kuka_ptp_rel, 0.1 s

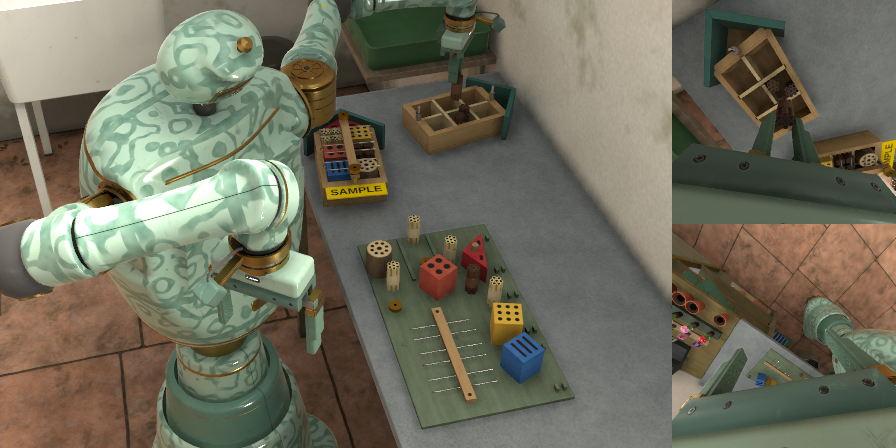R joints 148 41 -113 86 -103 135 -113, 440 -261 456, -1 0 -100, -96 -26 1, 110. L joints 94 128 -89 80 127 -109 5, 67 736 173, 0 -1 -100, 30 -96 1, 24. Torso joints 347. Base. Camera 968 -748 1262, -48 57 -67, 77 64 -2

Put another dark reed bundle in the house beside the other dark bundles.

L: PTP_REL {A1 0.86, A2 -0.12, A3 -1.54, A4 -0.44, A5 -0.95, A6 1.32, A7 -0.94}
L: GRIP(20.0)
